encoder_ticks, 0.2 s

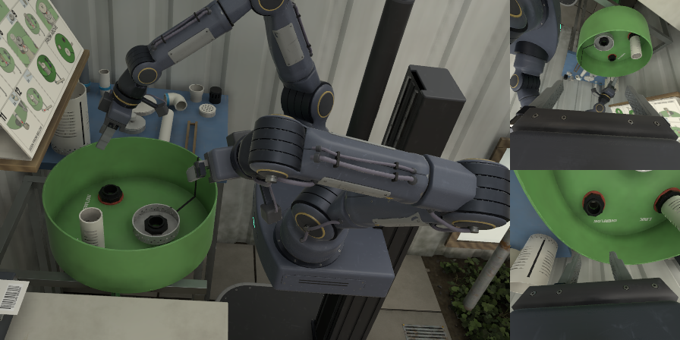R joints -44 40 -32 95 -8 31 19, 560 -64 973, 43 3 -90, -8 100 0, 50. L joints -36 -33 -35 106 1 85 -68, 274 272 1182, 26 -63 -73, 93 38 0, 110. Torso joints 505. Base. Camera 307 965 1749, -9 -77 -63, -99 1 13
1544,2507,1679,3129,1952,2400,2268,50,1641,1670,1651,3258,2060,3016,1277,110,505,0,0,2048

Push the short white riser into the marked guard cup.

1605,2483,1665,3161,1947,2355,2244,50,1641,1670,1651,3258,2060,3016,1277,110,505,0,0,2048
